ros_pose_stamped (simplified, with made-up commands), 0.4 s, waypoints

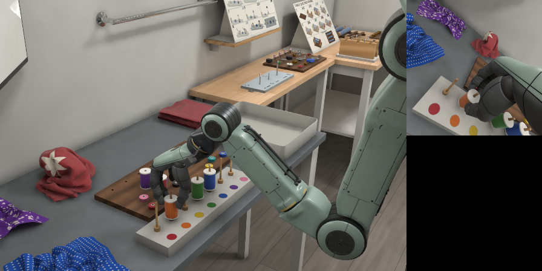R 455 292 89, 0 1 -100, 89 46 1, 26, tips 19 33 148, 31 78 150, 8 77 150, -14 52 67. Base. Camera -435 684 701, 80 -43 -41, -47 -88 1
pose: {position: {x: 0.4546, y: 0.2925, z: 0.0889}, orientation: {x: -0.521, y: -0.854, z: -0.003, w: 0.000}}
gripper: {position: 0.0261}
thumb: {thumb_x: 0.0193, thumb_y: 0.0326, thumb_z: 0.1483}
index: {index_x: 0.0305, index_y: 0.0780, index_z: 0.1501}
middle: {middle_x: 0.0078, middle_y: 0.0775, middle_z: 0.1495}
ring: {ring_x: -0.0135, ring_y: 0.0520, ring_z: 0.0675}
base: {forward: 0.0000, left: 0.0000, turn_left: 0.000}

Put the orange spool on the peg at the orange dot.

pose: {position: {x: 0.4546, y: 0.2926, z: 0.0888}, orientation: {x: -0.521, y: -0.854, z: -0.002, w: 0.000}}
gripper: {position: 0.0281}
thumb: {thumb_x: 0.0192, thumb_y: 0.0315, thumb_z: 0.1483}
index: {index_x: 0.0305, index_y: 0.0791, index_z: 0.1501}
middle: {middle_x: 0.0078, middle_y: 0.0785, middle_z: 0.1496}
ring: {ring_x: -0.0135, ring_y: 0.0520, ring_z: 0.0674}
base: {forward: 0.0001, left: 0.0000, turn_left: 0.000}
